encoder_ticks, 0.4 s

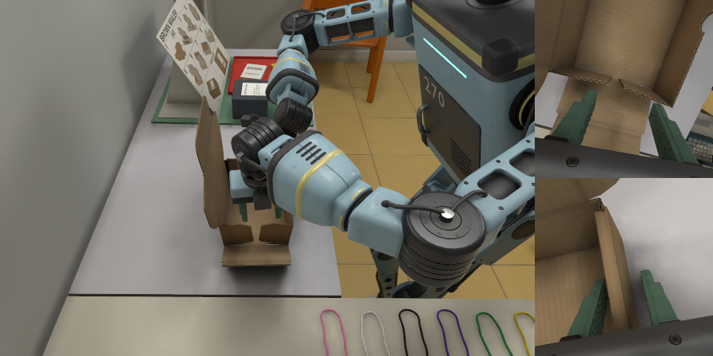R joints 94 28 -99 104 -140 77 -86, 527 -106 24, 51 -5 -86, -14 -99 -2, 37. L joints 102 30 -85 86 89 -84 -37, 532 119 117, -4 -15 -99, -100 6 3, 58. Torso joints 453. Base. Camera 623 679 733, -13 -73 -67, -98 17 1
3118,2369,923,3235,452,2926,1074,37,3204,2385,1086,3031,3059,1089,1625,58,453,0,0,2048

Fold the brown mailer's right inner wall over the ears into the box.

3110,2327,896,3193,429,2990,1100,43,3189,2494,1138,3073,3124,1088,1798,58,452,0,0,2048
